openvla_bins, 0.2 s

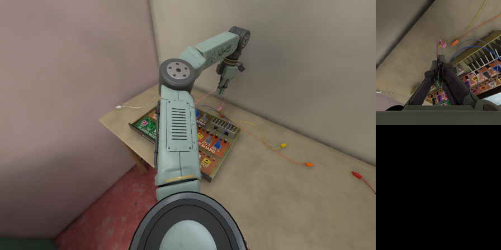R 167 -177 714, -12 68 72, 20 73 -65, 0. Base. Camera 548, 0 -67 -75

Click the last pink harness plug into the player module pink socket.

116 112 132 130 132 120 0 128 128 128
